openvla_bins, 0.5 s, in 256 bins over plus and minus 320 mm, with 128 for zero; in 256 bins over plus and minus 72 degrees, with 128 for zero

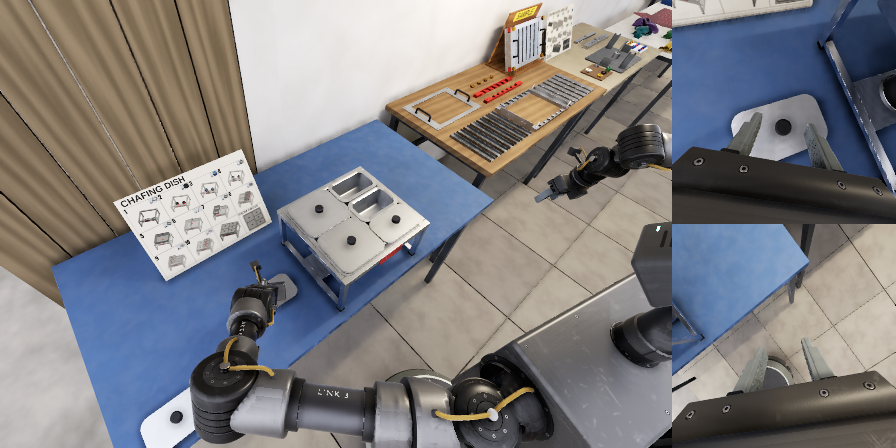R 675 -86 1004, -15 36 92, 96 -16 22, 48. L -215 201 990, -15 6 99, 98 -9 16, 60. Base. Camera 987, 7 -62 -78

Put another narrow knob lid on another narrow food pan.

128 128 128 128 128 128 111 128 137 140 128 128 128 46 128 128 128
